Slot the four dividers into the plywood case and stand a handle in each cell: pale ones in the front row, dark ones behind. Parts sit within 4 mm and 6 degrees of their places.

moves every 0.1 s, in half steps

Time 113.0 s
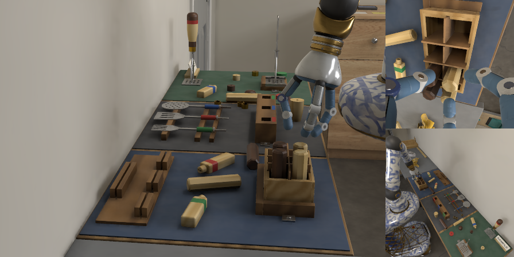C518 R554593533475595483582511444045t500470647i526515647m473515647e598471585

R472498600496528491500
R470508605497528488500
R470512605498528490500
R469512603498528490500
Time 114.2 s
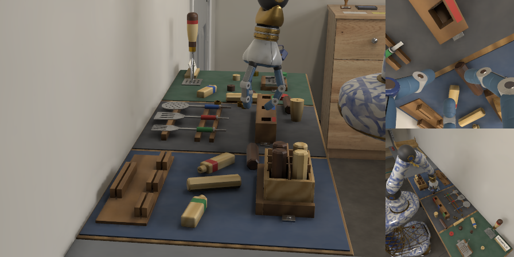C518 R537600600485598489534495406045t500469647i526515647m473515647e593473620

R480512607501530493500
R481512606501530493500
R482512608501530493500
R484510607501528493500
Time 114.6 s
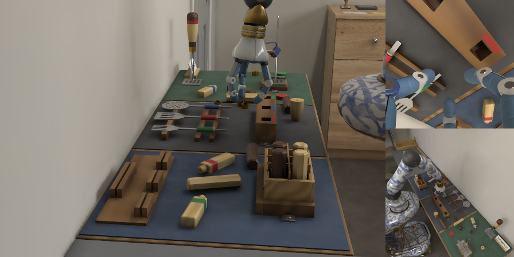C518 R534602623489599492513493401045t500469647i526515647m473515647e592477631

R485512609501528493500
R487512608502528495500
R487512608502530495500
R488510605502530495500
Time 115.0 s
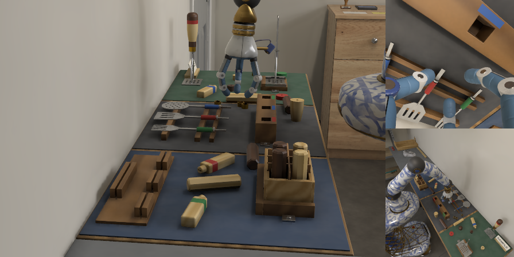C518 R531605646492599494492493401045t500469647i526515647m473515647e591482640

R488512605502528495500
R489512609504530494500
R492512610504530494500
R493512607504530494500
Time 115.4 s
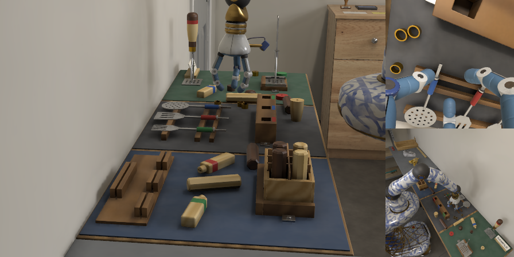C518 R529607670496600496470495405045t500469647i526515647m473515647e588490648

R494512609502528495500
R494512609505528496500
R495512606505528496500
R495514597505526496500
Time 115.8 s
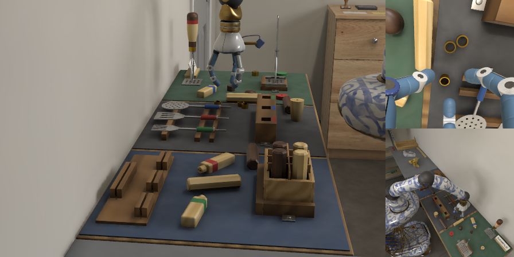C518 R528610692499600498451498413045t500469647i526515647m473515647e585500656

R494522576503522496500
R496530548504514498500
R499520522
R499508507503502501500
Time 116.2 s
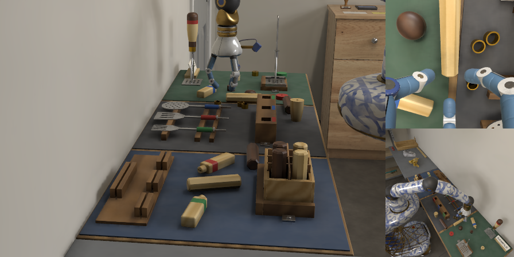C518 R528614702500600500444500417045t500469647i526515647m473515647e583509661

hold
hold
hold
hold
R500512500
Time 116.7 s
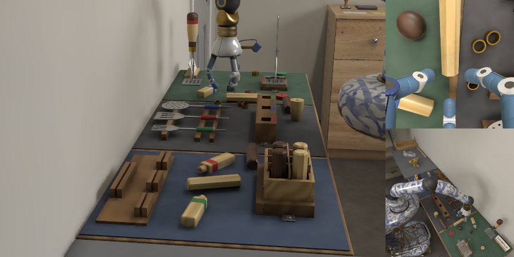C518 R528614702500600500443500418045t500469647i526515647m473515647e583509660

R499524498
R499534498
R500534500t500503500i498499500m503499500
R500530500t500506500i496498500m505498500
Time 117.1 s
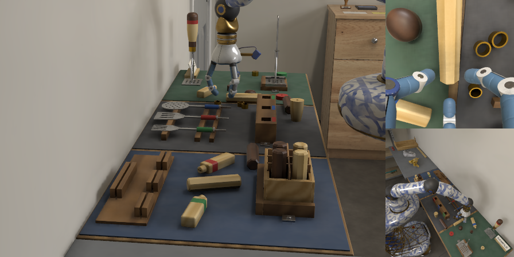C518 R528621701500600500443500418044t500470647i526515646m474515647e581512661

R500522500m505498500
R500510500t500505500i496498500m505497500
Rt500501500i499500500m501499500
Rt500503499i497498499m503498499
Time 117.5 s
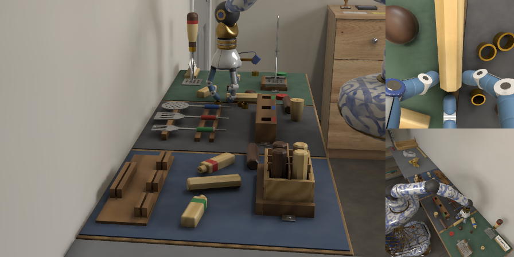C518 R528624701500600500443500418034t500476647i522513647m479512647e581514662

hold
hold
R503472501
R505442502499500498500
R509422500500500496500
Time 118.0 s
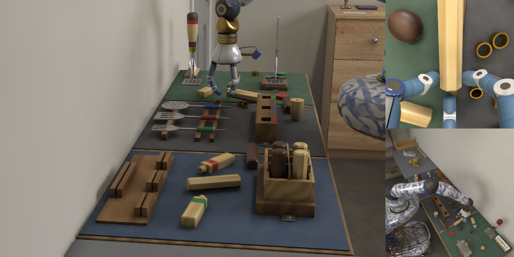C518 R528618702500600500443500418031t500477646i522513646m481511646e582510661

R511414499499500494500
R514412498499500494500
R517416499499500494500
R517430499499500494500
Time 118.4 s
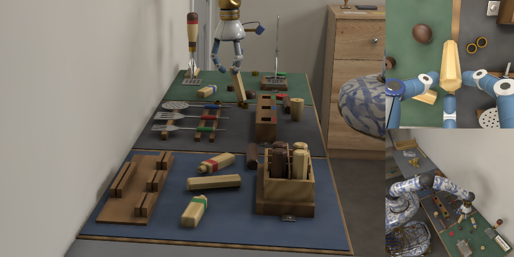C518 R531600701504600500443503418031t500477646i522513646m481511646e586501657

R513448499497500495500
R507470501
hold
hold
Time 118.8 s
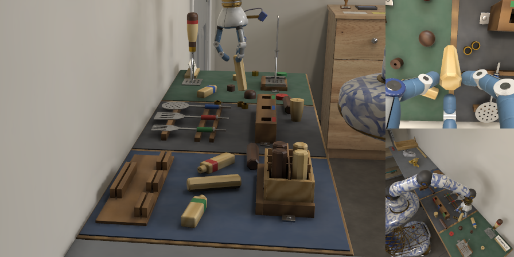C518 R533593701507600499443503418031t500477646i522513646m481511646e587498656

hold
R502478477502508499500t500503499i497497499m502499499
R507460450503518501500i496497499m503499499
R511462420503524501500
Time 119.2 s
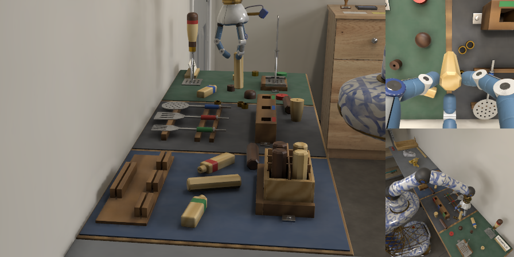C518 R534589696506600500438504421029t500477646i521513646m482510645e589493652

R514478398503528501500t500503499
R514486389504530498500m501499500
R517486386502530499500
R515486387503530501500
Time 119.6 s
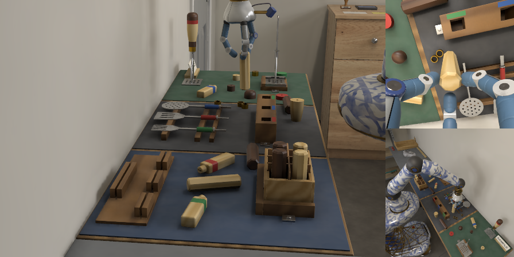C518 R537585674506600501423505436028t500477646i520513646m484509645e592480638

R515488387503530501500
R514488385503530501500
R515488387500530500500i498496499
R515486387500530500500
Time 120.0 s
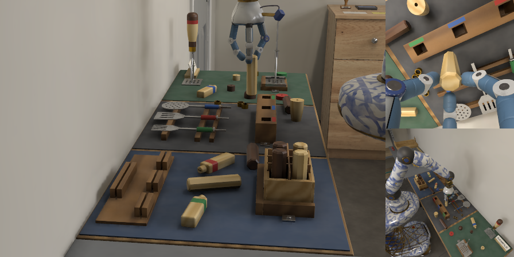C518 R540583650504600503411505455028t500477646i520513646m484509645e597472624

R515486387501528502500
R515488387503528501500
R515488387503530501500
R513488388501530502500
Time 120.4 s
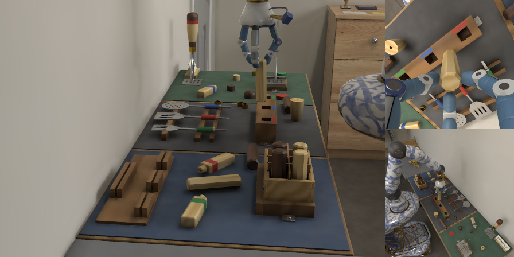C518 R543580626503600504403504475028t500477646i521513647m484509645e603467613

R513488388501530502500
R514488389500530500500
R515488387501530502500
R515488387501530502500
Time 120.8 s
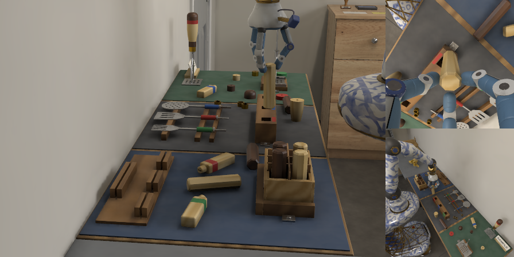C518 R546578602503600505400503497028t500477646i521513647m484509645e608465605

R515488387501528502500
R513488388501528502500
R513488388501530502500
R514488389501530502500
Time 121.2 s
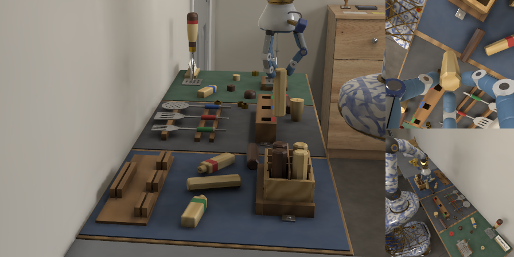C518 R549575578502600506402501518028t500477646i521513647m484509645e608465599

R516488389502530504500
R513488388502530504500
R513488388500530504500
R514494389499530503500
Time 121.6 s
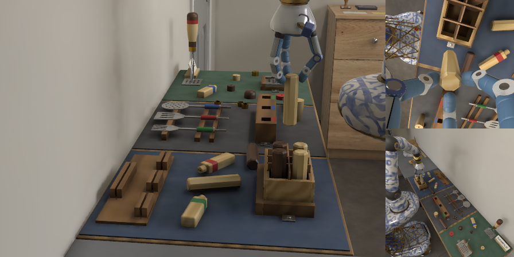C518 R552573554501600507408498539028t500477646i521513647m484509645e605467592

R514504398501528502500i497495498
R510524427501522502500
R505538458499514503500
R501530484
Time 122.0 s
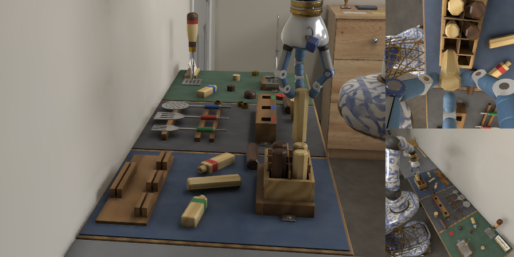C518 R554577538501600508415496553028t500477646i521512646m484509645e599471584

R500512496498502501500
hold
R501498502
hold
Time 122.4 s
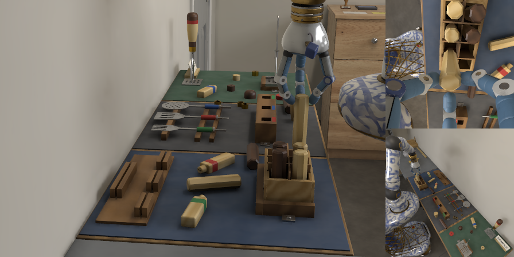C518 R554579537500600507416496554028t500477646i521512646m484509645e598471583

hold
R498502501492500502500
R496506502485500501500
R499508503487500501500
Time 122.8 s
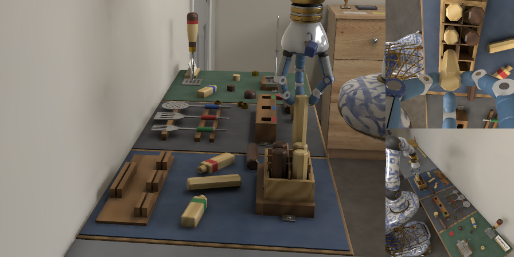C518 R553579537500600502416499554028t500477646i521512646m484509645e599471585

R500512500
R501524497
R500538500
R499552503
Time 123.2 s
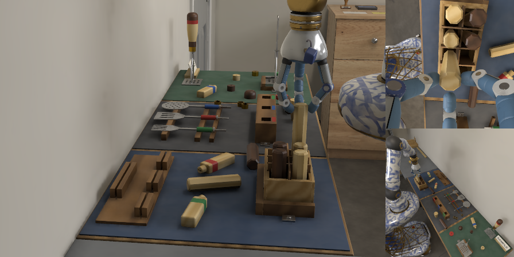C518 R553584537499600500416499554028t500477646i521512646m484509645e597472584

R501560502
R500558500
R500548500
R500528500
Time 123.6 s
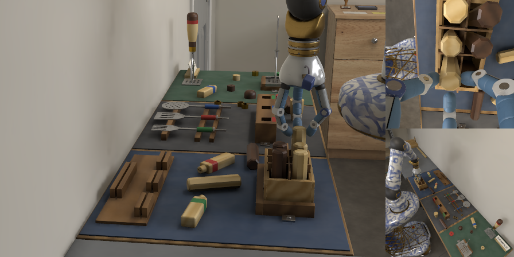C518 R553596537500600500416500554028t500477646i521512646m484509645e591476580

hold
hold
hold
hold
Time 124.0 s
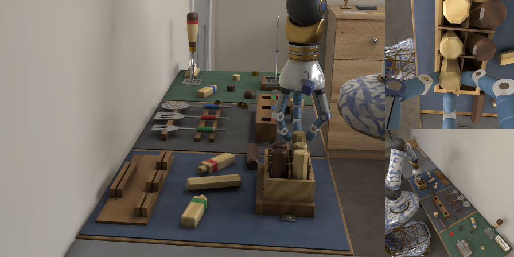C518 R553598537499600500416500554028t500477646i521512646m484509645e590476580

R502508499
R501516497
R501516497
R499510498t500502500i498497499
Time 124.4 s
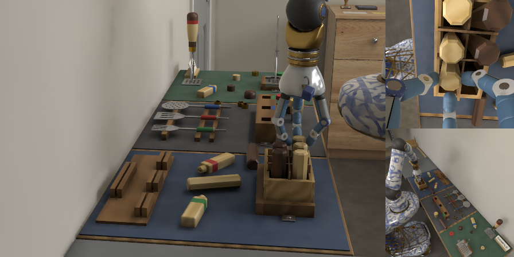C518 R553601537499600500416500554028t500477646i521512646m484509645e589478579

R501504502t500501500i499499500
Rt500499500i501500500
R502500504i501501500m499501500
R500500504t500498500i502501500m498501500
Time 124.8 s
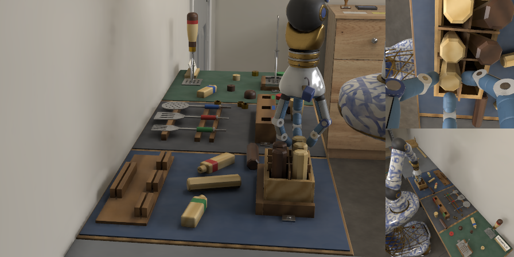C518 R554601537499600500416500554030t500476647i522513646m484509645e589478579

R500498504t500497500i502501500m497502500
Rt500496500i504502500m496502500
R501498502i502501500m494503501
Rm494503501
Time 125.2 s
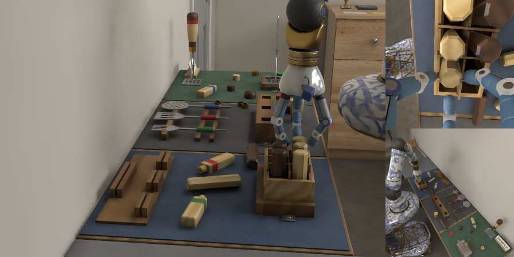C518 R554601538499600500416500554039t500472647i525515647m479512646e589477579

hold
Rm497502501
R499498503t500498500i502500500m497502501
R497482517
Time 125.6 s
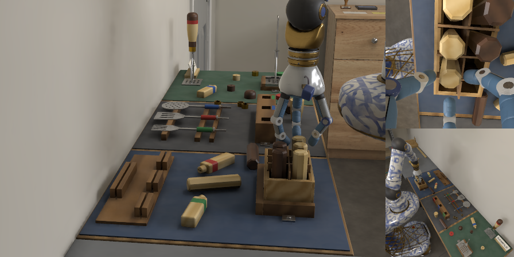C518 R553600538499600500416500554043t500470647i526515647m475514647e589477579

R491464537502502499500
R486472569504502498500
R480494593506500499500
R476506609508500498500
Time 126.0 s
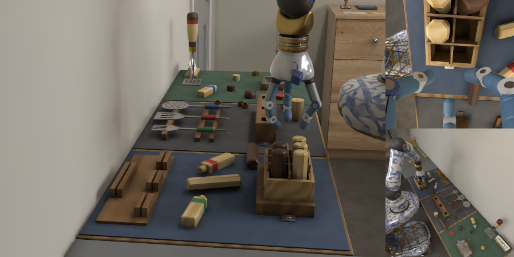C518 R550596554500600503416498554045t500469647i527515647m474515647e592474586

R475506611508500498500
R477506610508500498500e495496540
R479508611509502500500e494498538
R483508610509502500500
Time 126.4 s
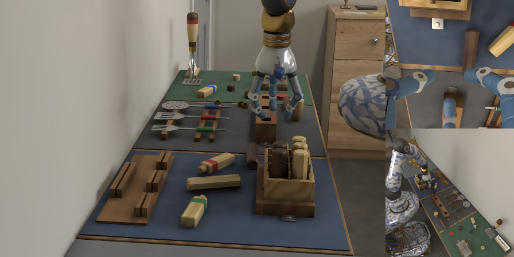C518 R545598578501600508416496555045t500469647i527515647m474515647e591473595

R487508612509500500500
R491506613509500500500
R494506613509500500500
R499506611509500500500
